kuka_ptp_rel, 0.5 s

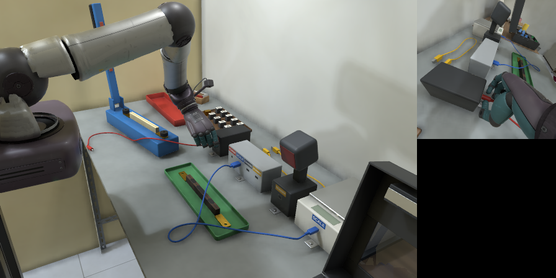R joints -7 78 45 78 90 -83 -2, 579 188 36, 31 0 -95, 0 -100 0, 7, tips 17 31 107, 18 63 108, 7 43 74, -10 41 64, -21 39 58. Torso joints 770. Base. Camera 127 -727 583, 38 80 -46, 90 -43 0

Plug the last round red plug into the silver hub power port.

PTP_REL {A1 -1.10, A2 -5.80, A3 4.77, A4 5.30, A5 7.57, A6 -7.52, A7 6.96}
SET_ring({ring_x 0.0, ring_y -0.9, ring_z 0.9})
